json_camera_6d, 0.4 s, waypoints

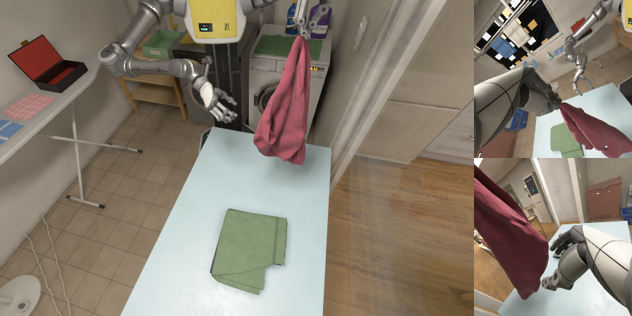R -13 -196 910, 84 37 40, -6 80 -60, 64, tips 12 11 134, 25 91 136, 6 91 135, -11 92 131. L 175 -321 576, -5 61 79, 100 7 1, 0, tips 18 -48 134, 27 -57 137, 5 -48 132, -11 -51 131. Base. Camera 986, -4 -61 -80
{"right": {"position": [-0.013, -0.196, 0.910], "rotation": [0.542, -0.483, -0.687, -0.056, 0.795, -0.604], "gripper": 0.064, "thumb": [0.012, 0.011, 0.134], "index": [0.025, 0.091, 0.136], "middle": [0.006, 0.091, 0.135], "ring": [-0.011, 0.092, 0.131]}, "left": {"position": [0.175, -0.321, 0.576], "rotation": [0.049, -0.787, 0.615, 0.997, 0.072, 0.012], "gripper": 0.000, "thumb": [0.018, -0.048, 0.134], "index": [0.027, -0.057, 0.137], "middle": [0.005, -0.048, 0.132], "ring": [-0.011, -0.051, 0.131]}, "base": [0.000, 0.000, 0.000]}

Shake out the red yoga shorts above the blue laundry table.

{"right": {"position": [-0.013, -0.196, 0.910], "rotation": [0.542, -0.484, -0.687, -0.056, 0.795, -0.604], "gripper": 0.064, "thumb": [0.012, 0.010, 0.134], "index": [0.025, 0.091, 0.135], "middle": [0.006, 0.092, 0.135], "ring": [-0.011, 0.092, 0.131]}, "left": {"position": [0.175, -0.322, 0.576], "rotation": [0.049, -0.787, 0.615, 0.997, 0.072, 0.012], "gripper": 0.000, "thumb": [0.022, -0.081, 0.116], "index": [0.019, -0.031, 0.125], "middle": [0.005, -0.045, 0.130], "ring": [-0.011, -0.052, 0.131]}, "base": [0.000, 0.000, 0.000]}
